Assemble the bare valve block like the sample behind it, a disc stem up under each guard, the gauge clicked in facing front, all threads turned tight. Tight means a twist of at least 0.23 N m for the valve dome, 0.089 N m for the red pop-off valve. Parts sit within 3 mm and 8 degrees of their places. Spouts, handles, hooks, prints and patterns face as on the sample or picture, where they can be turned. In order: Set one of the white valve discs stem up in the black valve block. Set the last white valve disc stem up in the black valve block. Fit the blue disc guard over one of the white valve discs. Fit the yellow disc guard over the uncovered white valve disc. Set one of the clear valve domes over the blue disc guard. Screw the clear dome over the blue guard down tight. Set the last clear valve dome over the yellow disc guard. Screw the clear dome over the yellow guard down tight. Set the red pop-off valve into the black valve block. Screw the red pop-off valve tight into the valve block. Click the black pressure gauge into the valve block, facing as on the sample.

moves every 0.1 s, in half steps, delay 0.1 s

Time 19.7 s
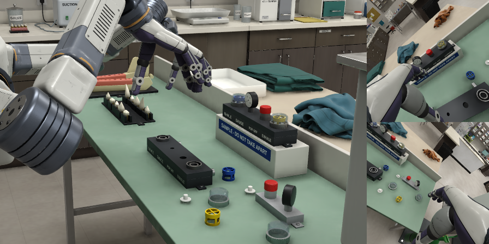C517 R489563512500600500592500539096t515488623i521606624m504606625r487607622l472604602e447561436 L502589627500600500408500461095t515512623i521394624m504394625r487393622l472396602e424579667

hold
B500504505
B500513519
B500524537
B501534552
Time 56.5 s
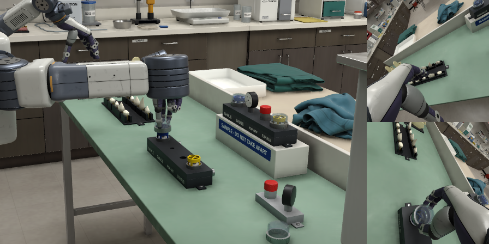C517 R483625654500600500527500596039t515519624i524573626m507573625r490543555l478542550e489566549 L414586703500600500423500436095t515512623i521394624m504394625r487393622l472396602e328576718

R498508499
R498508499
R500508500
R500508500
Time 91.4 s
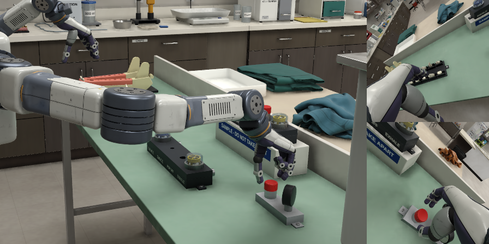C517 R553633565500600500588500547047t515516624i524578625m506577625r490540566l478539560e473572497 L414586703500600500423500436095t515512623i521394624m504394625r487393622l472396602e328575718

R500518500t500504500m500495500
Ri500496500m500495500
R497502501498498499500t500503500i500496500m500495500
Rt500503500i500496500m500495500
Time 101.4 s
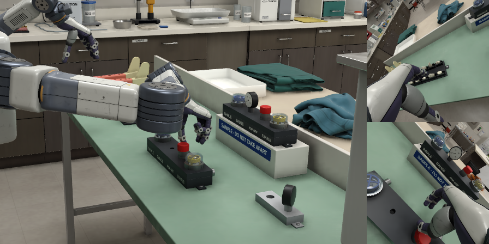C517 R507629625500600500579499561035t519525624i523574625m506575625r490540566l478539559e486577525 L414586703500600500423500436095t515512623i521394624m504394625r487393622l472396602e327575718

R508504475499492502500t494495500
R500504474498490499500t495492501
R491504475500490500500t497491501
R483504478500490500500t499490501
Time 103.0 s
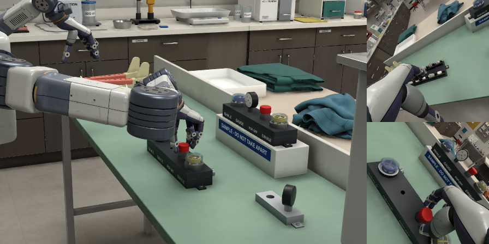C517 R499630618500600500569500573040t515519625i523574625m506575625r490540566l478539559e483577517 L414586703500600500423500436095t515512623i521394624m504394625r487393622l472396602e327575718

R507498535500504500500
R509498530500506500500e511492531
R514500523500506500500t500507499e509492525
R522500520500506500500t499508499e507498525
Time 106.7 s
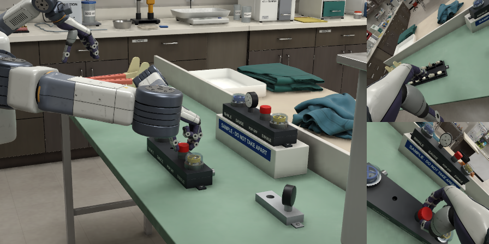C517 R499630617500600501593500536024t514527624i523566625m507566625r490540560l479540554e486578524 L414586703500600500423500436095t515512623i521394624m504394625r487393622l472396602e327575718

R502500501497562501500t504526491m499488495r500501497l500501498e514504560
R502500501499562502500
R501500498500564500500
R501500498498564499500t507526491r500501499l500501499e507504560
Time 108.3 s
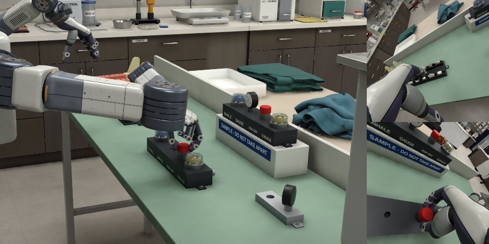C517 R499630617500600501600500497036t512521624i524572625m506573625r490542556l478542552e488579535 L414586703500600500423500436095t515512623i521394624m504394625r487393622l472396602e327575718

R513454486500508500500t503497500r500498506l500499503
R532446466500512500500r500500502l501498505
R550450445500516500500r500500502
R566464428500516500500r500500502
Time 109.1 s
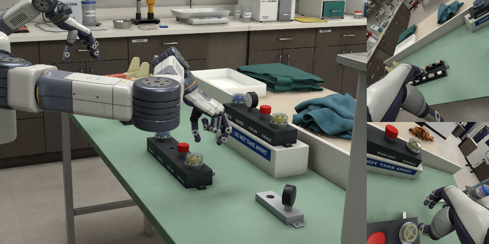C517 R519618594500600500598500479042t515518624i524575625m506576625r490540565l478539559e484573516 L414586703500600500423500436095t515512623i521394624m504394625r487393622l472396602e327575718

R573504416500514500500
R573504416500512500500
R572506418498512499500
R575504417498514499500
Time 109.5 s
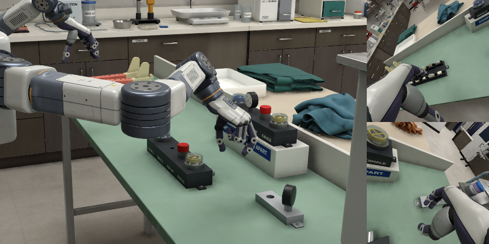C517 R534619577499600500595501470042t515518624i524575625m506576625r490540566l478539559e479573507 L414586703500600500423500436095t515512623i521394624m504394625r487393622l472396602e327575718

R575504417500514500500
R575504417501514498500
R572504418501512498500
R568504422498512499500
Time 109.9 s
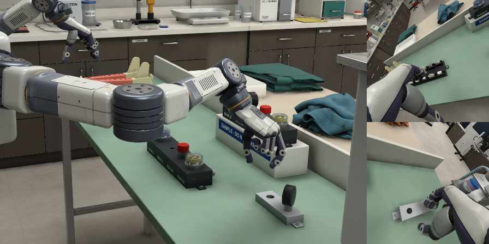C517 R549620560499600500592501461042t515518624i524575625m506576625r490540566l478539559e476573502 L414586703500600500423500436095t515512623i521394624m504394625r487393622l472396602e327575718

R564506427498512499500
R549514447498510499500
R532520466501508498500
R515514485
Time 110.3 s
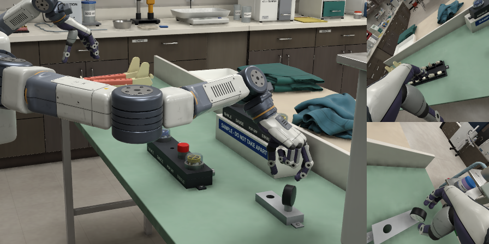C517 R560622548499600500589501455042t515518624i524575625m506576625r490540566l478539559e476574502 L414586703500600500423500436095t515512623i521394624m504394625r487393622l472396602e327575718

R505506493
hold
hold
hold
R500516500t500505500i500495500m500495500
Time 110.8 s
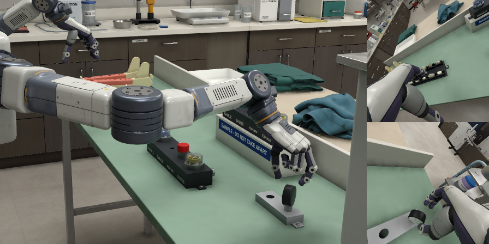C517 R560623547500600500589500454042t515518624i524575625m506576625r490540566l478539559e476574502 L414586703500600500423500436095t515512623i521394624m504394625r487393622l472396602e327575718

R500532500
R502542501i500495500m500495500
R502540501t500504500i500495500m500495500
R500534500i500495500m500495500
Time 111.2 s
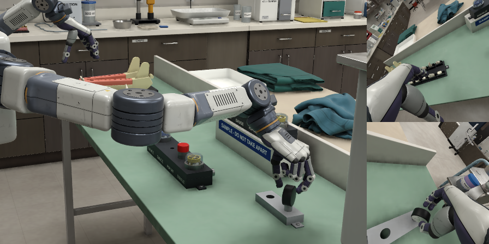C517 R561630547500600500589500454031t515523624i524569625m506569625r490540566l478539559e477575502 L414586703500600500423500436095t515512623i521394624m504394625r487393622l472396602e327575718

R500526500t500504500i500495500m500495500
R500516500t500504500i500495500m500495500
Rt500504500i500495500m500495500
Rt500504500i500495500m500495500
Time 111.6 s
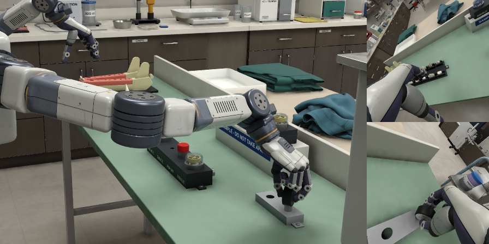C517 R561634547500600500589500454020t515528624i524563625m506563625r490540566l478539559e477576503 L414586703500600500423500436095t515512623i521394624m504394625r487393622l472396602e327575718

Rt500502500i500495500m500495500
Rt501506499i499497499m500497499
R500498500500498500500t502519494i498492497m500493496r500500498l501500498
R499480502500496500500t503530488i497487495m499488493r500500497
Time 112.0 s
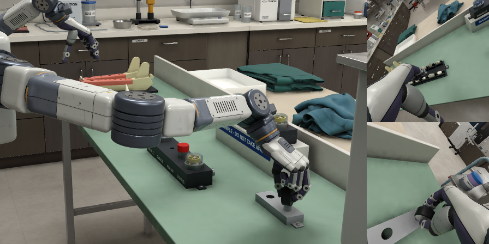C517 R561634547500600500589500455017t515529624i524561625m506561625r490540565l478539559e477576503 L414586703500600500423500436095t515512623i521394624m504394625r487393622l472396602e327575718

R496458505500494500500t504532487i498486494m499486493r500500497l501500497
R477448527500490500500i498484494m499485493r500500497
R455450555500484500500t503531487r500500497l501500498e500480496
R438460580500478500500r500500497l501501498e500486500
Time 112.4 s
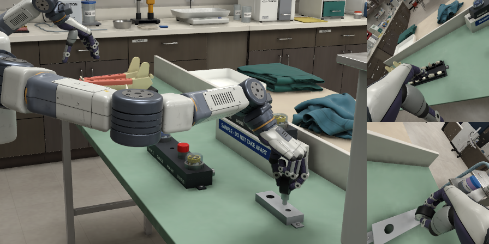C517 R556625553500600500592500461015t515531624i524560625m507561625r490540561l479539556e476574501 L414586703500600500423500436095t515512623i521394624m504394625r487393622l472396602e327575718

R429472589500476500500r500500497l500500498e504496506
R426480592499476502500m498484493l500500498e508500512
R428482591499476502500r500501497l500500498e513496521
R428480591500476500500
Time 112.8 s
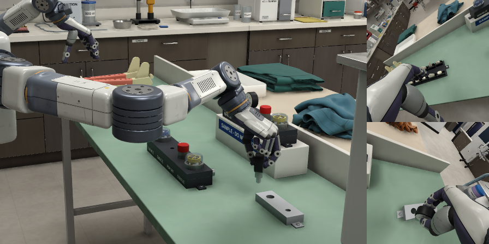C517 R542620571500600499597500477015t515531624i524560625m505560625r490540558l479540553e477573503 L414586703500600500423500436095t515512623i521394624m504394625r487393622l472396602e327575718

R426482592500476500500
R425480594500478500500t504531487r500501499l500501499
R428480593499478502500
R428480593501476503500
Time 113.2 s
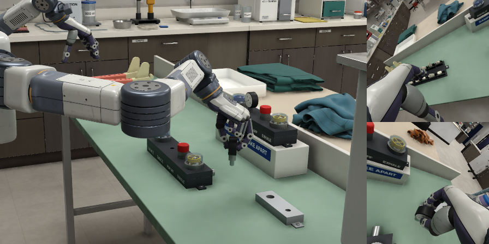C517 R527616590500600499600499493015t515531624i524560625m505560625r490541557l478541552e481573511 L414586703500600500423500436095t515512623i521394624m504394625r487393622l472396602e327575718

R428480591502476501500m501485492r499501499l500501499
R428480591500476500500
R426482592500476500500
R425484594500476500500
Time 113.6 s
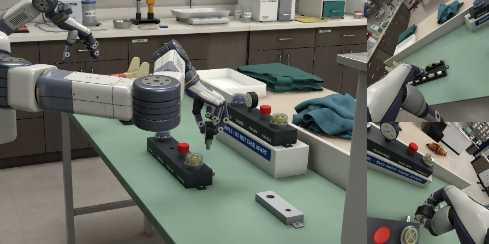C517 R512613609500600499599500510015t515531624i524560625m507561625r490542556l478542551e486573523 L414586703500600500423500436095t515512623i521394624m504394625r487393622l472396602e327575718

R428488593500476500500e518490575
R428498593502476501500
R429512589499474502500
R439536576499476502500
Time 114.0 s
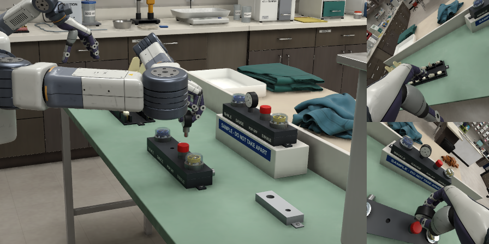C517 R497612628500600499596500527015t515531624i524560625m507561625r490542556l478542551e489572539 L414586703500600500423500436095t515512623i521394624m504394625r487393622l472396602e327575718

R454552557500478500500
R474554530502484501500
R488544512
R497524501
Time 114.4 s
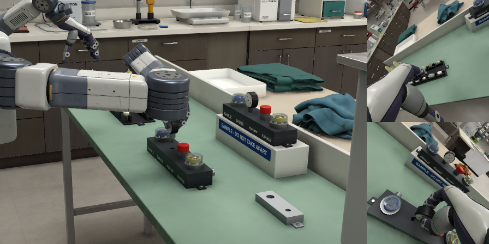C517 R491622636500600499592500538015t515531624i524560625m507561625r490542556l478542551e489577545 L414586703500600500423500436095t515512623i521394624m504394625r487393622l472396602e327575718

R500508500500498500500
hold
hold
hold
R500500500500502500500
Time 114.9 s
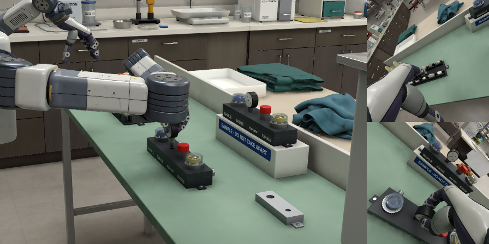C517 R491624636500600499592500539015t515531624i524560625m507561625r490542556l478542551e489577545 L414586703500600500423500436095t515512623i521394624m504394625r487393622l472396602e327575718

R502504501503506499500
R502508501
R500510500
R500508500
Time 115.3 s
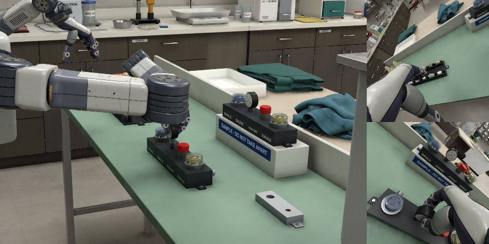C517 R491625636500600500593500536015t515531624i524560625m507561625r490542556l478542551e489578546 L414586703500600500423500436095t515512623i521394624m504394625r487393622l472396602e327575718

R500508500
R500508500
R500510500
R500508500
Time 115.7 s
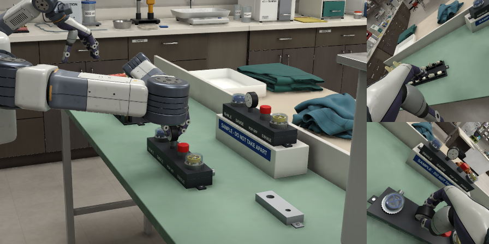C517 R491627636500600500593499537015t515531624i524560625m507561625r490542556l478542551e489579546 L414586703500600500423500436095t515512623i521394624m504394625r487393622l472396602e327575718

R500508500
R500506500
R500504500
hold
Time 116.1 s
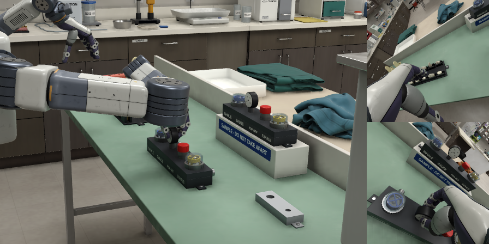C517 R491628636500600500593500537015t515531624i524560625m507560625r490542556l478542551e489579545 L414586703500600500423500436095t515512623i521394624m504394625r487393622l472396602e327575718

hold
R500506500
R500514500
R500520500
R500526500
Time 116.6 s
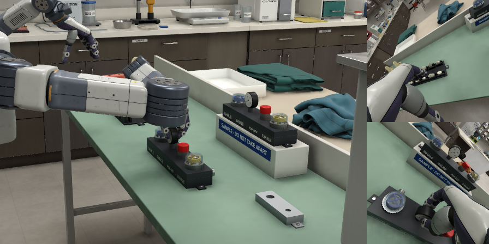C517 R491629636501600501593499536015t515531624i524560625m507560625r490542556l478542551e489580545 L414585703500600500423500436095t515512623i521394624m504394625r487393622l472396602e327575718

R501534498t505531487r500501500
R501538498
R501538498
R500534500
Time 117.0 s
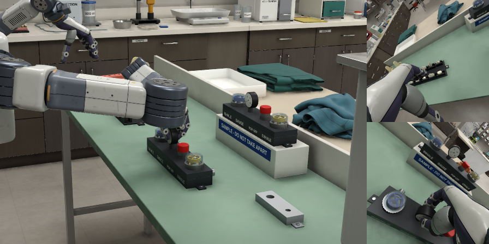C517 R491629636502600502593498536014t515530624i524560625m507560624r490543556l478542551e489580545 L413585702500600500423500436095t515512623i521394624m504394625r487393622l472396602e327575718

R500526500
R500514500
R500504500
R500494500
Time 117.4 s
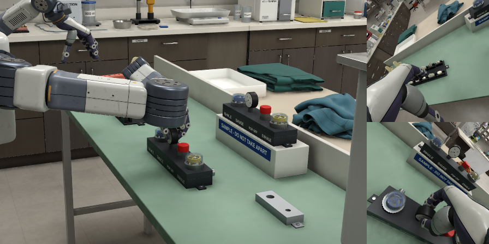C517 R491629636500600501593499536015t515530624i524560625m507560625r490543556l478542551e489580545 L414586703500600500423500436095t515512623i521394624m504394625r487393622l472396602e327575718

R500494500
R500494500
Rt503531487
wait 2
R500496500t502517495i498492497m499492497
R500498500t501500500i500500501m500499500
Rt500498500i500502500m500502500
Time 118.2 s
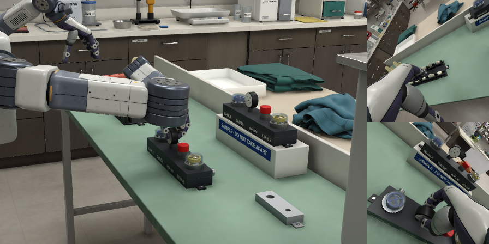C517 R491628636500600501593499537017t515529624i524561626m507561625r490543556l478542551e489580545 L414586703500600500423500436095t515512623i521394624m504394625r487393622l472396602e327575718

Rt500496500i500504500m500504500
R500498500t500492499i500511499m500510499r500499502l500499501
R500496500t500492500r501497503l501497503
R500484500t500496500i500506500m499506500r500499505l500499504
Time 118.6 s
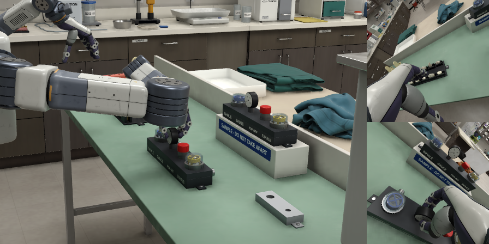C517 R491628636500600501593499537033t515522624i524570625m507570625r490541558l478540552e489579545 L414586703500600500423500436095t515512623i521394624m504394625r487393622l472396602e327575718

R498468499r500499504l501499503
R498442499t500501500l500501504
R496424494t500501500r500500502l501499504
R483416473r500500502l501499504
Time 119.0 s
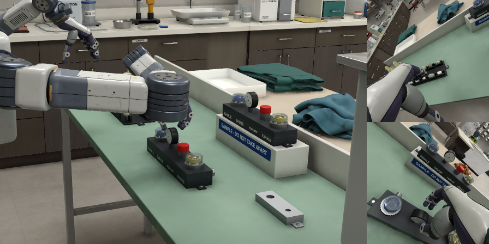C517 R491617636500600501593499537036t515521624i524572626m506572625r490541562l478540557e489575545 L414586703500600500423500436095t515512623i521394624m504394625r487393622l472396602e327575718

R469420450r500500502
R459436433r500500502l500500501
R457452427r500500502
R463466439497500501500r500500502
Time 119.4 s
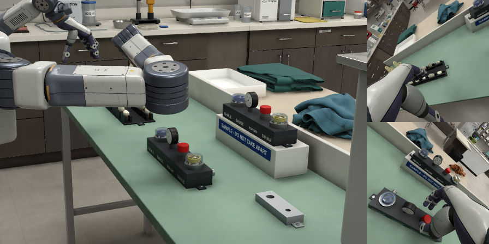C517 R483604624501600501593499537035t515521624i524572626m506572625r490541565l479539560e489569537 L414586703500600500423500436095t515512623i521394624m504394625r487393622l472396602e327575718

R473478456
R486488477
hold
hold
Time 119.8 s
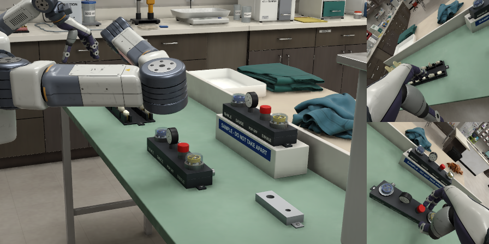C517 R480600618500600500593500537035t515521624i524572626m506572625r490540566l478539560e488567532 L414586703500600500423500436095t515512623i521394624m504394625r487393622l472396602e327575718

hold
hold
hold
hold
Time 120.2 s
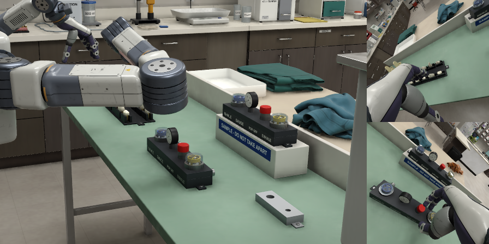C517 R480601618500600500593500537035t515521624i524572626m506572625r490540566l478539560e488567533 L414586703500600500423500436095t515512623i521394624m504394625r487393622l472396602e327575718

hold
hold
hold
hold
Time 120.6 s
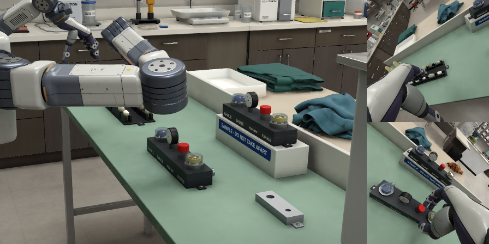C517 R480601618500600500593500537035t515521624i524572626m506572625r490540566l478539560e488567533 L414586703500600500423500436095t515512623i521394624m504394625r487393622l472396602e327575718

done
